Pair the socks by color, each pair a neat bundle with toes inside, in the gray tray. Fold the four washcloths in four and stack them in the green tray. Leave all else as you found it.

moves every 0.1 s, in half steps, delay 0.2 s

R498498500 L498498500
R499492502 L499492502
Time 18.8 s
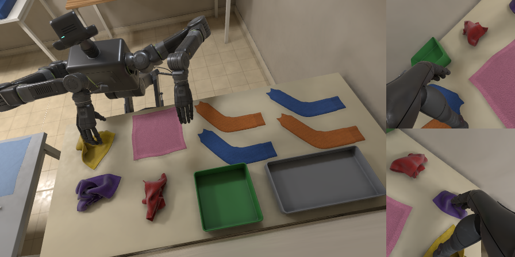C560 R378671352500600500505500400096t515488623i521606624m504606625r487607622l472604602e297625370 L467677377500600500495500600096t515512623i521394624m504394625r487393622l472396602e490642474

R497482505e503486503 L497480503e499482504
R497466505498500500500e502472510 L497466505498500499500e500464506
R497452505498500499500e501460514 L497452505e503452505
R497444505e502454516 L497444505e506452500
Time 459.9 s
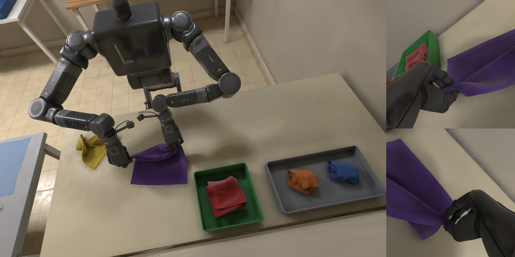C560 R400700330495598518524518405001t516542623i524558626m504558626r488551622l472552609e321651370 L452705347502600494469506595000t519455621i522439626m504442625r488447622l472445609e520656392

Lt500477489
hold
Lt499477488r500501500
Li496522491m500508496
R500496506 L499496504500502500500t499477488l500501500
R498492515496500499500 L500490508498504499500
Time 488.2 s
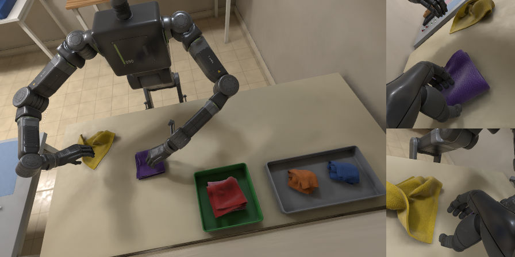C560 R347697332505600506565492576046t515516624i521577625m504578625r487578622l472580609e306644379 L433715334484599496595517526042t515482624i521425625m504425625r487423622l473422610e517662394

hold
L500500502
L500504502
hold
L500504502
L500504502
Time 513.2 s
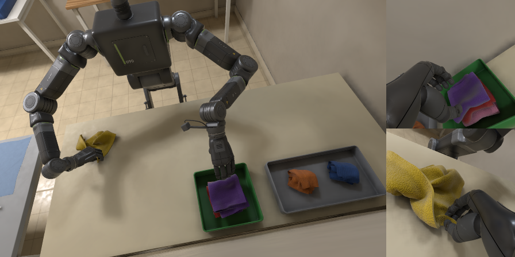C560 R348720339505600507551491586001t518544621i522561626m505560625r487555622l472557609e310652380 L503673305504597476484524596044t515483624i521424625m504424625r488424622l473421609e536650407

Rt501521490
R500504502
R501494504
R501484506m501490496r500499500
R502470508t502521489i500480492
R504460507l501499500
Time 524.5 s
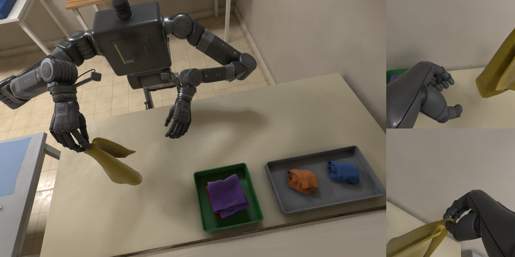C560 R402622312506593463516463409000t513545622i523557626m504560627r487550622l473552609e322614364 L456661344439573468475521595044t515483624i521424625m504424625r488424622l473421609e540661424

hold
hold
hold
hold
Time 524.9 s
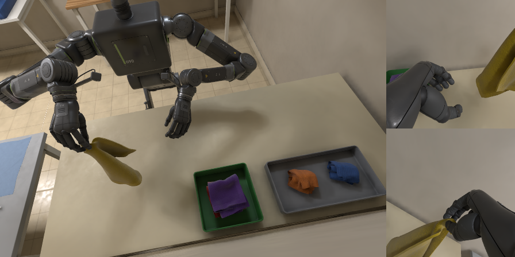C560 R402622312506593463516463409000t513545622i523557626m504559627r487550622l473552609e322614364 L456661344439573468475521595044t515483624i521424625m504424625r488424622l473421609e540661424

hold
hold
hold
hold
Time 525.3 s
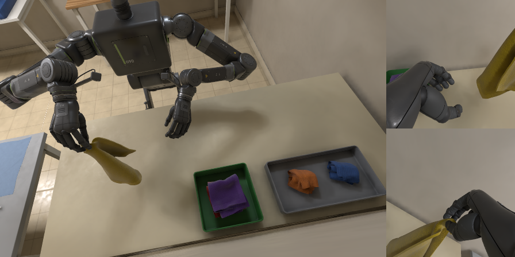C560 R402622312506593463516463409000t513545622i523557626m504559627r487550622l473552609e322614364 L456661344439573468475521595044t515483624i521424625m504424625r488424622l473421609e540661424

hold
hold
hold
L489498499501500506500t500499500i500501500m500501500r500504500l500504500
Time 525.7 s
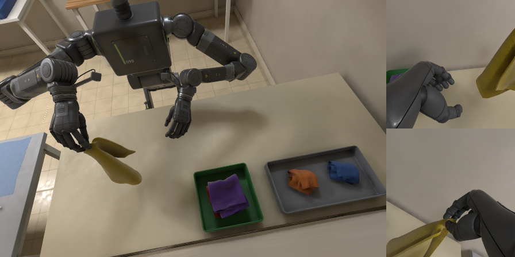C560 R402622312506593463516463409000t513545622i523557626m504560627r487550622l473552609e322614364 L456661344439573468475521595044t515483624i521424625m504424625r488424622l473421609e540661424

L480500493502500510500t500492499i500504499m500502499
L472504488503498514500t500498500i500502500m500502500r500502500l500501500
L468506485504498516500t500495500i500503500r500501500l500501500
L461506485505498519500t501485497i500508499m500505499
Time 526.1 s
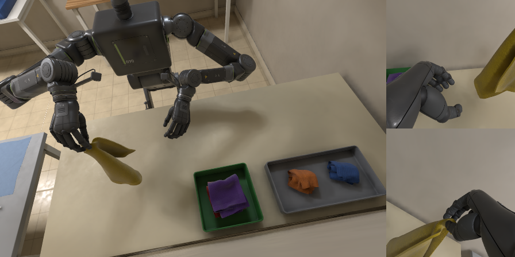C560 R402622312506593463516463409000t513545622i523557626m504560627r487550622l473552609e322614364 L454661343437571469475519595041t515481624i521425625m504425625r488427622l473424609e538662422

L459506483505498519500t500498500i500501500m500501500
L456506480505498521500t499505501m500501501
L454506481506498523500t499508502m500499501
L454508481506500523500
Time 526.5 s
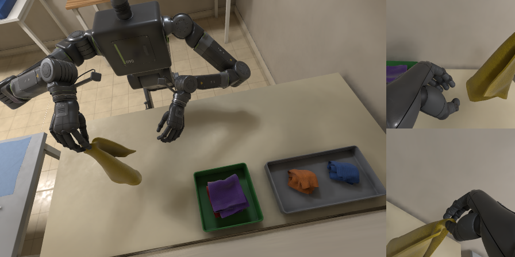C560 R402622312506593463516463409000t513545622i523557626m504559627r487550622l473552609e322614364 L446662340429564470472512595025t516470623i521431625m504429625r488427622l473425609e532669419

L454508481506498523500e463528482
L456506480505498521500e461526483
L459506483505498519500
L463506484505500519500
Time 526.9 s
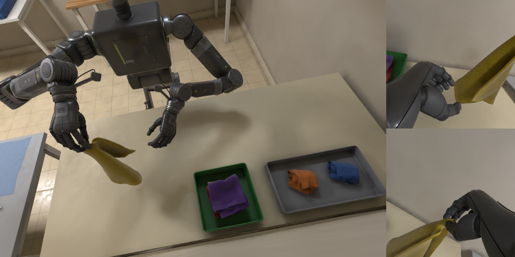C560 R402622312506593463516463409000t513545622i523557626m504560627r487550622l473552609e322614364 L437664336420553472470504595036t515478625i521428625m504428626r488427622l473425609e524675415

L466506488504498517500
L473502490503498514500
L478502493502500510500
L489500497501500506500
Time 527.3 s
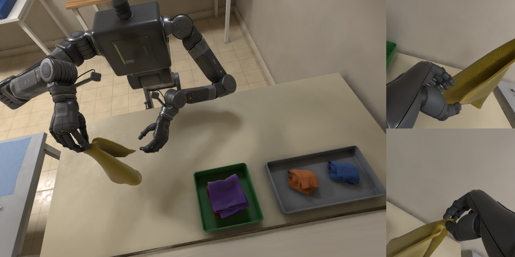C560 R402622312506593463516463409000t513545622i523557626m504560627r487550622l473552609e322614364 L429665332414543473469496595036t515478625i521428625m504428626r488427622l473425609e516680413

hold
hold
hold
hold
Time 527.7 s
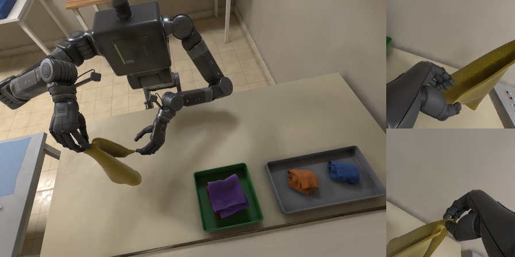C560 R402622312506593463516463409000t513545622i523557626m504560627r487550622l473552609e322614364 L425665331412539474469493595036t515478625i521428625m504428626r488427622l473425609e513682412

L492502500t500499500i500501500m500501500r500501500l500501500
L481506499
L470512495l500501500
L465514492
L463514491500500498500
